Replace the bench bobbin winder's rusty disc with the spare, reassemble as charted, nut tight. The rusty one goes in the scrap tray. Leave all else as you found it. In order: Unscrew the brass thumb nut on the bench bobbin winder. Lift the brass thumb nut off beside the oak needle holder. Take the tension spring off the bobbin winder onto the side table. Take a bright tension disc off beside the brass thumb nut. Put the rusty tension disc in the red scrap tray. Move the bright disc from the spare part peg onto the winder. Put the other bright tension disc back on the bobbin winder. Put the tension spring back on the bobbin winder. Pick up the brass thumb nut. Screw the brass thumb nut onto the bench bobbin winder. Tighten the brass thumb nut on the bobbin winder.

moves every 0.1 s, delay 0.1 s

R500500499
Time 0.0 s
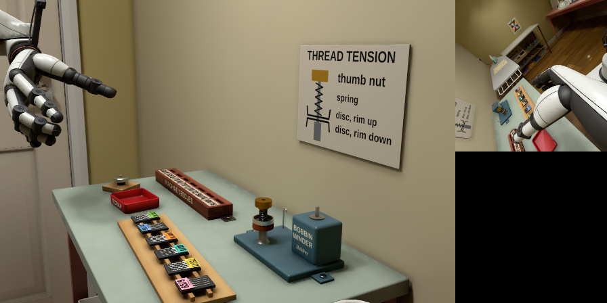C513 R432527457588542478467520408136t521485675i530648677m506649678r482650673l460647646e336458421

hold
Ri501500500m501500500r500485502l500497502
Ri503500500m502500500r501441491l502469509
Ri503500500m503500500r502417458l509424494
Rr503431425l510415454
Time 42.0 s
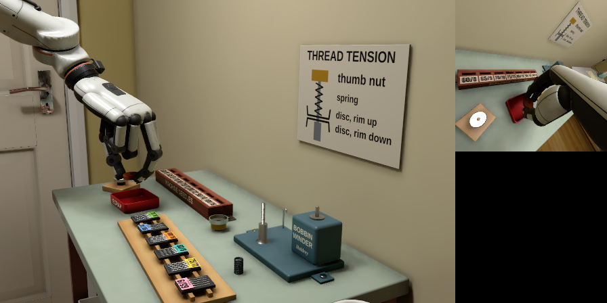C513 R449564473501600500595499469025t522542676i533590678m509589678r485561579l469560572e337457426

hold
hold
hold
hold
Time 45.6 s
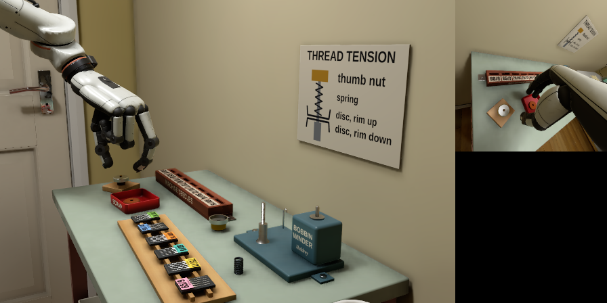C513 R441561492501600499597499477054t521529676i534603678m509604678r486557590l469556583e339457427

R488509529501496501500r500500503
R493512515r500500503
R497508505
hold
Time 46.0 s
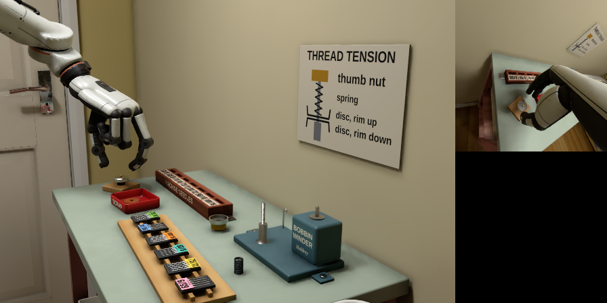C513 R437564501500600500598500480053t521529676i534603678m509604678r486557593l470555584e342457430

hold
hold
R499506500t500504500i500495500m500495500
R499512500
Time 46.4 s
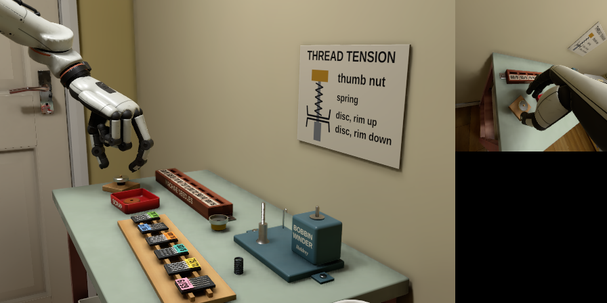C513 R437565501500600500598500480052t521530676i534602678m509603678r486557593l470555584e342457430

R499517500t500504500i500495500m500495500
R500516499t500503500i500495500m500495500
R500512499t500503500i500495500m500495500
R500506499t500503500i500495500m500495500
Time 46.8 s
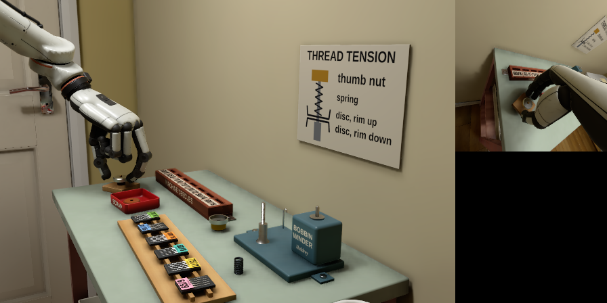C513 R437572501500600500598500480040t521534676i534595678m509595678r486557593l470555584e344458433

Rt500504500i500495500m500495500
Ri500495500m500495500
Rt500504500i500495500m500495500
Rt500504500i500494500m500495500
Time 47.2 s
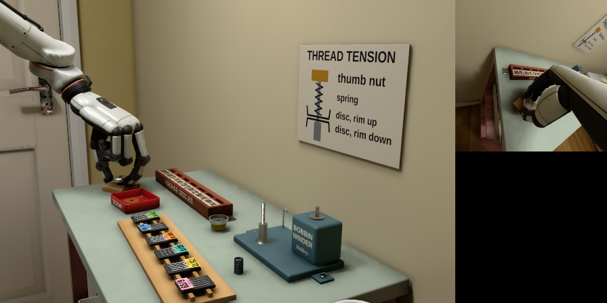C513 R437573501500600500598500480030t522538676i534589678m509589678r486557593l470555584e345458433

Rt500504500i500494500m500495500
Rt500502499i500498499m500499499
Rt500508498i499497498m500498498r500500498l500500498
Rt501513497i499495498m500496498r500500496l500500496
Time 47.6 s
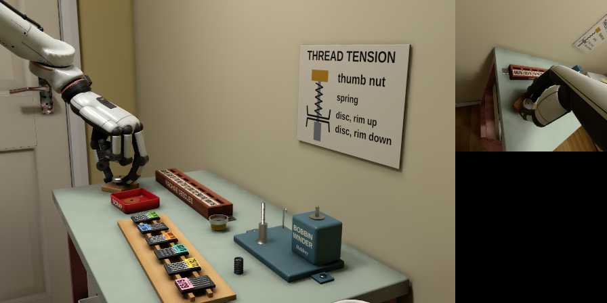C513 R437573501500600500598500480027t521539676i534587678m509587678r486557593l470555584e344458433

Rt501514497i499494498m499494498r500500496l501501496
Ri499493498r500500496l501501496
R500498499t501513497i498492498m500493497r500500496l501501496
R500493499r500501496
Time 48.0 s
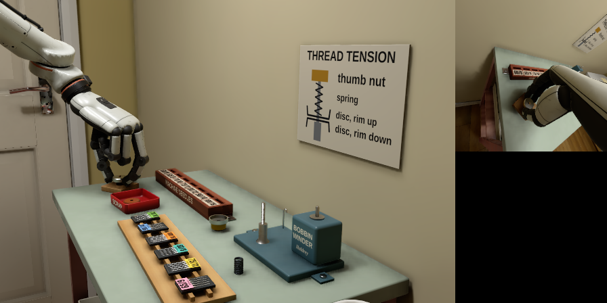C513 R437572501500600500598500480025t521540676i534587678m509587678r486557587l470557578e344458433

R501487498m500493498r500501496l500501497
R505479494i499493498r499501496l500501497
R511475487500499500500
R522478476500496500500r499501497l500501497
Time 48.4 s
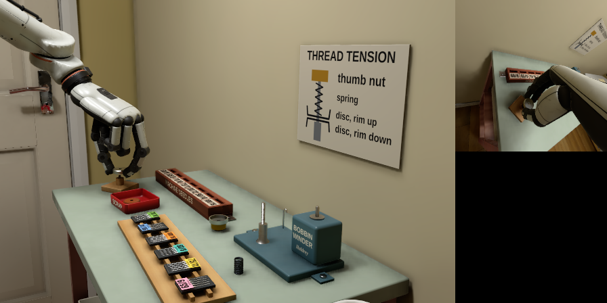C513 R439564498500600500598500481025t521540676i534586678m509587678r486558583l470558575e342457430

R532484465500494500500
R536490461500493500500
R537493460500494499500r500502499l500501499
R538494459500494499500
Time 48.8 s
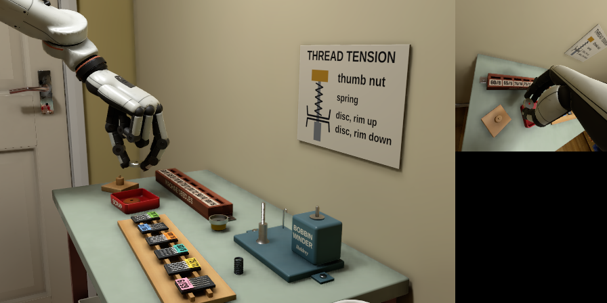C513 R454560483499600500600501490025t521540676i534586678m509587678r486559580l469559573e340457428

R538494459500494499500
R537495460499494499500r500502499
R537495460499494499500
R537495459500494498500
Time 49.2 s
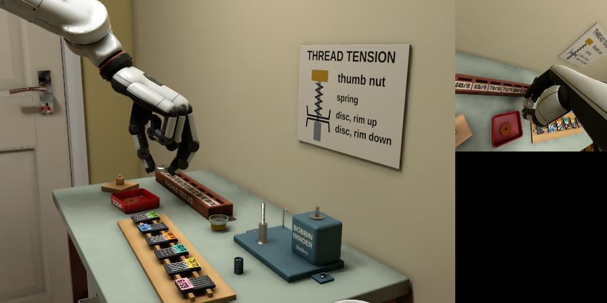C513 R470558466498600500600502500025t521540676i534586678m509587678r486561579l469560572e346458430

R537494459500495498500
R537494460500495499500
R538495460500494499500
R538495460500494499500
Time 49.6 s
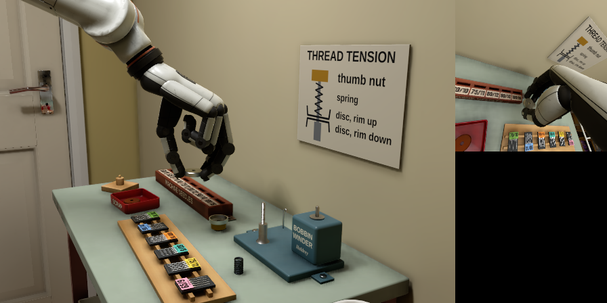C513 R487555448499600501600501509025t521540676i534586678m509587678r486561579l469560572e357459430

R537495460499494499500
R537495460499493498500
R535497461500493498500
R532500464500494499500
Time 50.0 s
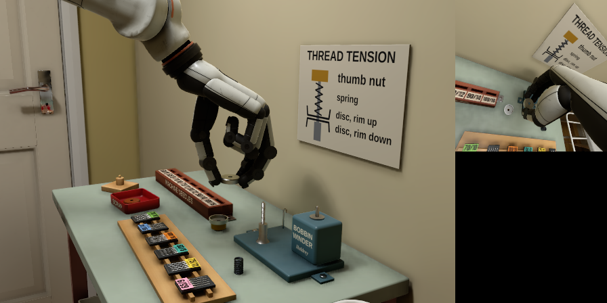C513 R503554431499600500598501519025t521540676i534586678m509587678r486561579l469560572e372463426

R527505471500497499500
R517509482500499499500
R508510491
R501506498
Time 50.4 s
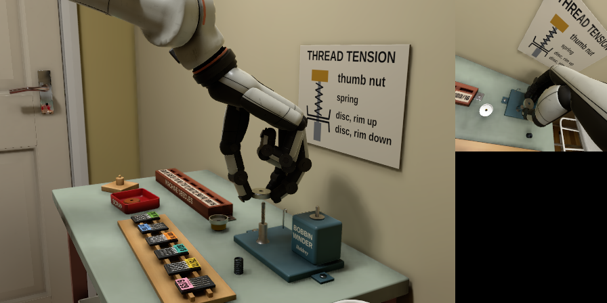C513 R512558422499600501597501523025t521540676i534586678m509587678r486561579l469560572e381468422

hold
hold
hold
R499499500
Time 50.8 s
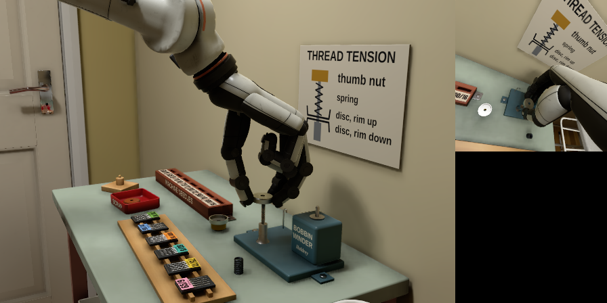C513 R512558422499600500597500522025t521540676i534586678m509587678r486561579l469560572e381468422

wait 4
R499499501
R499502501
R500504501
R500504501
R499502500
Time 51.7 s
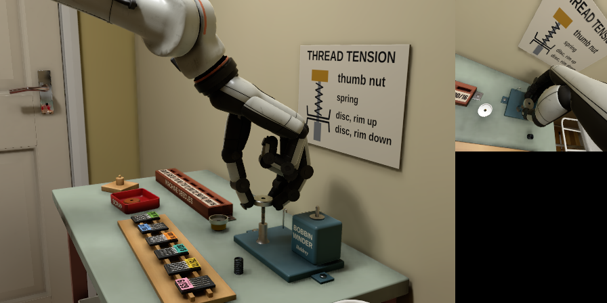C513 R512560422499600500597501522025t521540676i534586678m509587678r486561579l469560572e382468422

R498502500
R499502500
R499503500
R499504500
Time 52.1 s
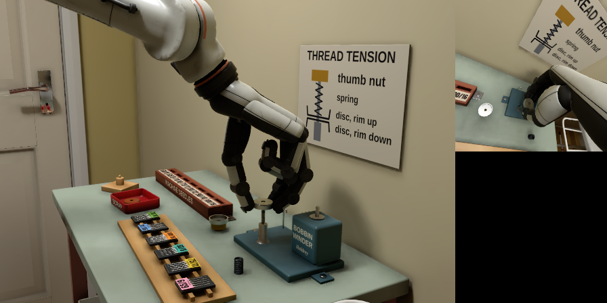C513 R512561422499600500597500522025t521540676i534586678m509587678r486561579l469560572e382468422

R499504500
R499504500
R499505500
R499505500
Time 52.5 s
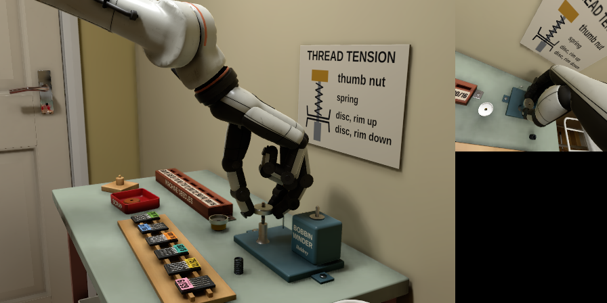C513 R512563422499600500597501522025t521540676i534586678m509587678r486561579l469560572e383469422

R499504500
R499504500
R499504500
R499504500t502514497m500493497
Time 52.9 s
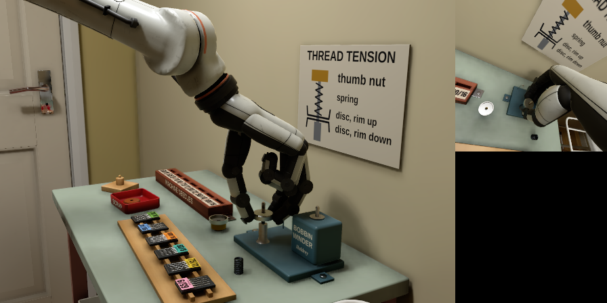C513 R512566422499600500597501522025t521540676i534586678m509587678r486561579l469560572e383469422

R499504500
R499504500
R499505500
R499504500
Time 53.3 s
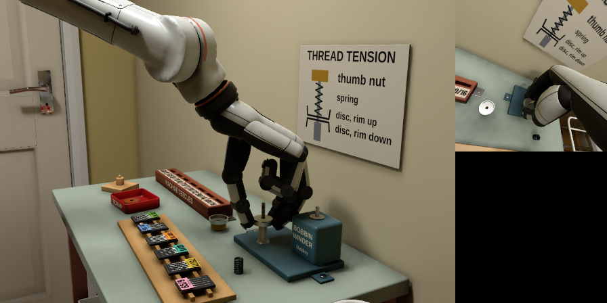C513 R512568422499600500597500522025t522540676i534586678m509587678r486561579l469560572e384469422

R499502500
R499500500
hold
hold
R499499500500499500500t501512497i499494498m500494497
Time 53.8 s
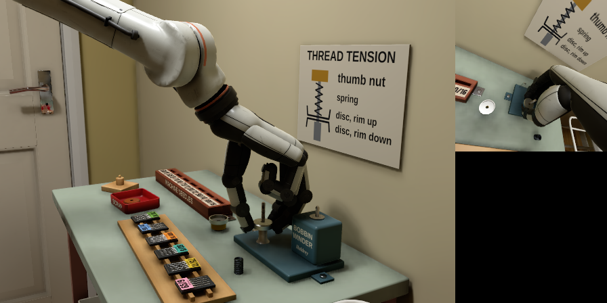C513 R512569422499600500597500522025t522540676i534586678m509587678r486561579l469560572e384469422

Rt500505499i499498499m500498499
R499499500500499499500t500499500i500501500m500501500
Rt500499500i500501500m500501500
R499499500500500500500t500498500i500501500m500502500
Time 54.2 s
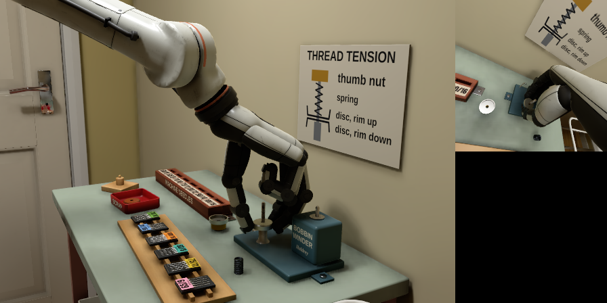C513 R512569422500600500597500524028t522538677i534588678m509588678r486561579l469560572e384469422

Rt500498500i500502500m500502500
Rt500496500i500505500m500505500r500500501l500500501
R499497500t500491500i500512500m500512500r500500504l500499502
R499491500i500512500m500512500r500497508l501497507
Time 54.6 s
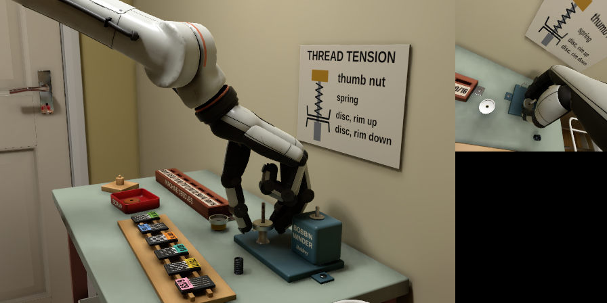C513 R512569422500600500597500524039t522534677i534594678m509594678r486561581l468559573e384469422

R499484500500501500500t500497500r500498505l502495507
R499478500r500497508l501498507
R498475500r500498506
R497472501r500498505l500501504
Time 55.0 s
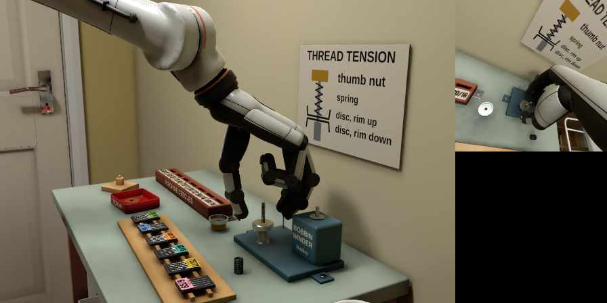C513 R512561422500600500597500523051t522530677i534602678m509602678r486557591l469556582e382468422

R494473505r500500503
R484482516l501500502
R473494527
R467505533
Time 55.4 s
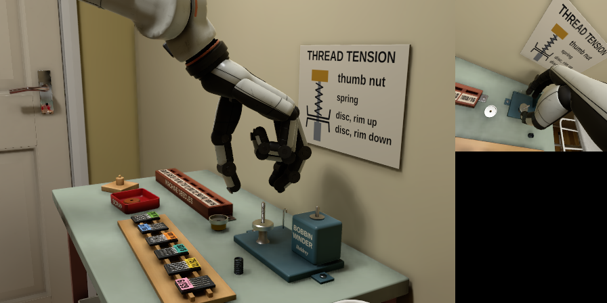C513 R506553429500600500597500523051t522530677i534602678m509603678r486557594l470556584e374464425

R467512532500500500500
R473521526
R481527519
R490524510
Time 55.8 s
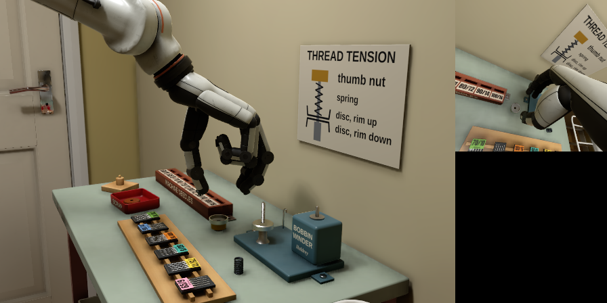C513 R494562440501600500597500522051t522530677i534602678m509603678r486557594l470556584e366461428

R495517504
R498508501
R499502500
hold
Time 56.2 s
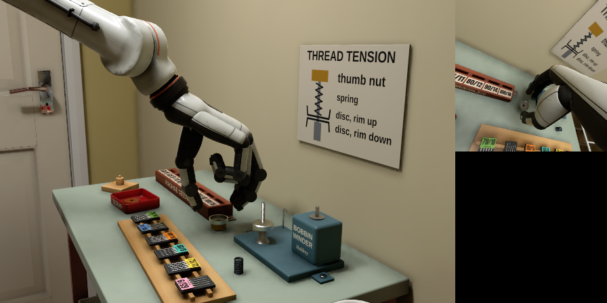C513 R493567442500600500597500523051t522530677i534602678m509603678r486557594l470556584e367461428

hold
R499505499t500503500i500497500m500497500
R500511500t500505500i500494500m500495500
R500515500m500495500
R500515500t499504500i500494500m500495500
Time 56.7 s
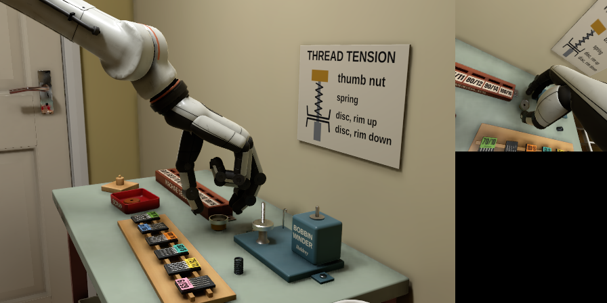C513 R494570442500600500597500523043t522534677i534598678m509599678r486557594l470556584e369462428

R499511500t499504500i500494500m500495500
R499506500t500504500i500494500m500495500
Rt500504500i500494500m500495500
Rt500504500i500494500m500495500
